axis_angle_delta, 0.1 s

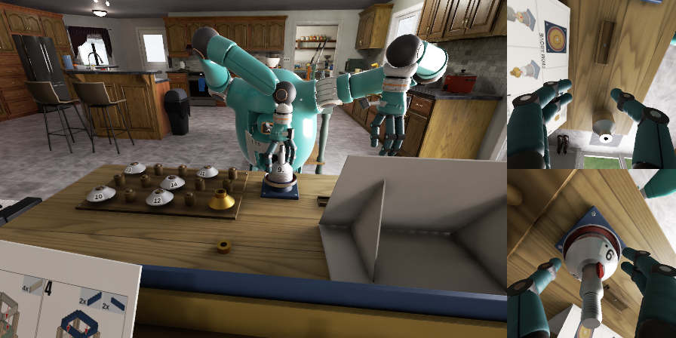R 367 109 90, 0 -1 -100, -89 46 0, 89, tips 0 -54 146, 12 53 147, -12 52 147. L 415 398 203, 0 -1 -100, -95 -30 0, 57, tips 0 37 146, 12 -37 147, -12 -37 147. Base. Camera 1119 260 423, -86 -28 -42, -31 95 0

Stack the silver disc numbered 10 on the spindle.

right position: -1.4 -2.6 2.3; gripper: 9.1; thumb: 0.0 -0.1 0.0; index: 0.0 0.1 0.0; middle: 0.0 0.1 0.0
left position: 0.0 0.0 0.0; gripper: 5.7; thumb: 0.0 0.0 0.0; index: 0.0 0.1 0.0; middle: 0.0 0.0 0.0
